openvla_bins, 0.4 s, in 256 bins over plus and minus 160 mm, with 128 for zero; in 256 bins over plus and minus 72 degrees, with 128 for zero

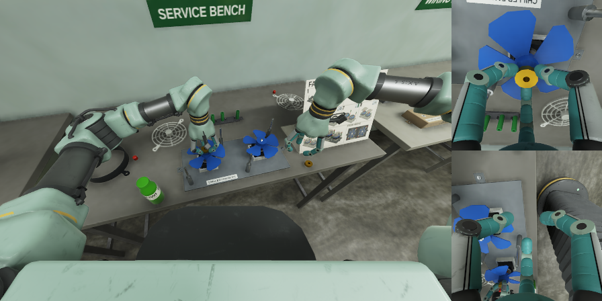R 259 -12 534, 0 62 79, -35 74 -58, 43, tips 0 -29 146, 26 15 146, -26 15 146. L -84 -7 606, 0 62 78, -67 58 -46, 27, tips 0 20 146, 19 -11 146, -19 -12 146. Base. Head 0 52. Camera 588, 0 -62 -79

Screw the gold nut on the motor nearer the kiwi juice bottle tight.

128 128 128 128 128 128 77 128 128 128 128 128 128 128 128 128 128 127 128 128 177 191 22 128 128 128 129 128 129 127 127 128 128 128 128 128 128
